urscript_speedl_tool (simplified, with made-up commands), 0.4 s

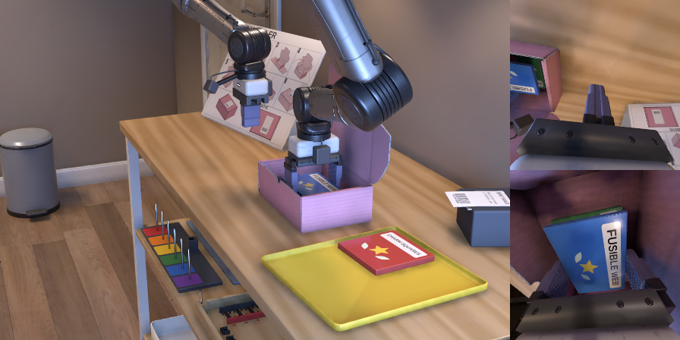R 115 592 1550, 0 100 0, 93 0 36, 88. L -17 504 1725, 0 100 0, -35 0 93, 0. Base. Camera 645, 0 34 94, 100 1 0

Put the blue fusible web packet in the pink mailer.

right: speedl(in_tool([0.001, -0.001, 0.050, 0.00, 0.00, 0.00]), a=5)
right: rq_move(0)
left: speedl(in_tool([0.000, 0.000, 0.000, 0.00, 0.00, 0.00]), a=5)
left: rq_move(255)
set_base([0.000, 0.000, 0.000])
